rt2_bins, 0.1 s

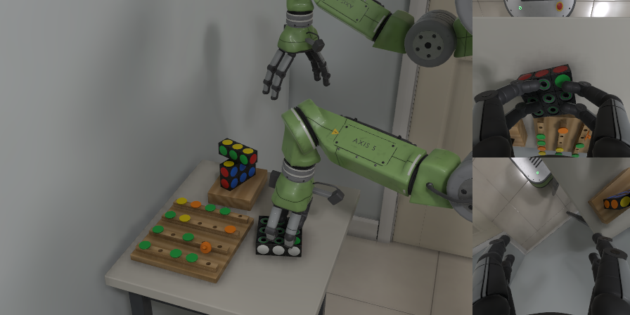R 459 -260 967, 0 0 -100, 65 76 0, 126, tips 18 -74 147, 18 74 147, -18 74 147, -18 -74 147. L 380 96 811, 13 -5 -99, 4 100 -4, 29, tips 18 22 131, 18 -24 131, -18 -23 130, -18 23 131. Base. Camera 156 949 1518, 31 -80 -52, -94 -35 -2

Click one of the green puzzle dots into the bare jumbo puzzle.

0 128 128 128 128 128 128 0 128 128 128 128 128 128 128 128 128 128 128 128 132 129 132 128 128 128 190 128 128 128 128 128 128 128 128 128 128 128 128 128 128 128
